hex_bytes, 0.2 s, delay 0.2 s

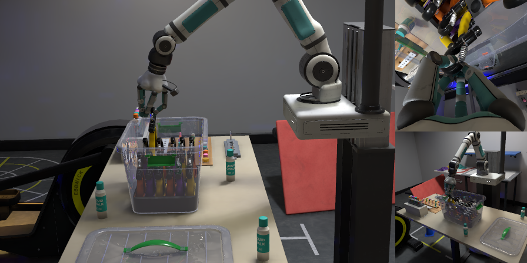R -194 445 1943, -31 94 13, -95 -31 2, 13, tips 0 -25 147, 4 -4 149, 6 7 151, -6 7 151, -9 -5 147. Base. Camera 718, -1 26 97, 100 3 0

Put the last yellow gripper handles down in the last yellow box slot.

8257A08E9800800800FF6800800800800800800800800800800800800800800800800800800
